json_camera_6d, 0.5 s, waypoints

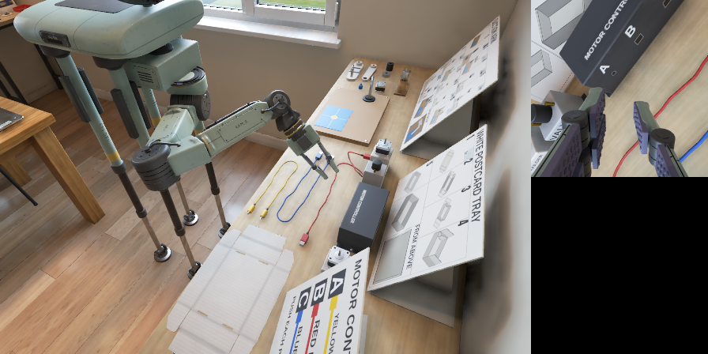R 186 -21 937, 65 74 19, -76 61 23, 26. Base. Camera 750, -5 -72 -69
{"arm": {"position": [0.186, -0.021, 0.937], "rotation": [-0.055, 0.299, -0.953, -0.760, 0.606, 0.234], "gripper": 0.026}, "base": [0.000, 0.000, 0.000]}

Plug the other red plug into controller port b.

{"arm": {"position": [0.139, 0.060, 0.875], "rotation": [-0.308, 0.540, -0.783, -0.908, 0.077, 0.411], "gripper": 0.026}, "base": [0.000, 0.000, 0.000]}
